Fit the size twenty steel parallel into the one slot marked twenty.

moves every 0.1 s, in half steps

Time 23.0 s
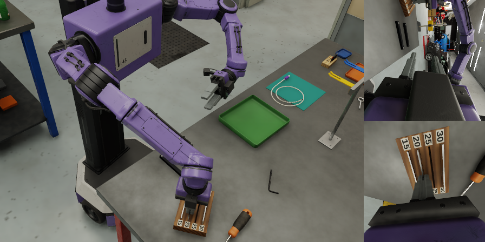C545 R521732387500600502597500477002e454643423 L534704478443518419467406502040e560678605

R501504503
R500506500497500501500
R502508501
R500510500
hold
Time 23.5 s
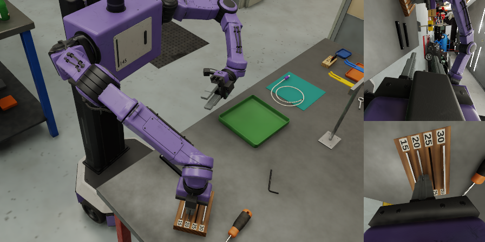C545 R521733387500600501597501477002e455643424 L534704478443518420467406502040e560678605

hold
hold
R500500500500500500511
hold
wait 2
R499492502
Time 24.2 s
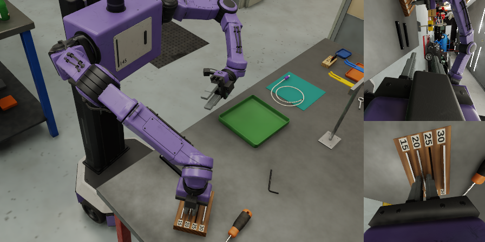C545 R521734387500600500597500477013e455643423 L534704478443518420467406502040e560678605

R500480500
R499462502
R496444503498500499500
R488426512493500492500
R476414522484500483500e427410509
